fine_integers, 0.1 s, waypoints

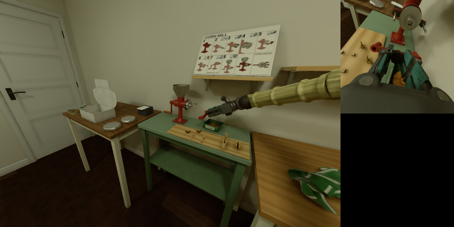R 935 -225 998, 50 72 -49, 84 -54 7, 29. Camera 143 6 1284, 93 7 -36, 8 -100 0
93465,-22494,99786,-20769,-11879,-12618,2932

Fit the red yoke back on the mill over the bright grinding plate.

97273,-21739,101269,-17362,-10223,-14873,0
